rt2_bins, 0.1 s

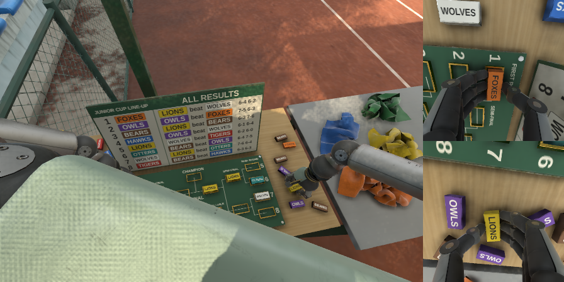R 443 -243 21, -1 0 -100, 74 67 0, 24, tips 0 -23 145, 23 19 147, 0 19 147, -23 19 147. L 197 417 35, -1 0 -100, 86 51 -1, 23, tips 0 23 145, 23 -19 146, 0 -18 146, -23 -18 146. Base. Head 20 60. Camera 115 23 799, 46 17 -87, 34 -94 0

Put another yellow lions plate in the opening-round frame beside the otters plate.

0 128 128 128 128 128 128 238 128 129 127 128 129 127 128 129 127 128 128 127 128 128 128 128 128 128 200 128 130 129 128 126 128 128 126 128 128 126 128 128 128 128 128 128
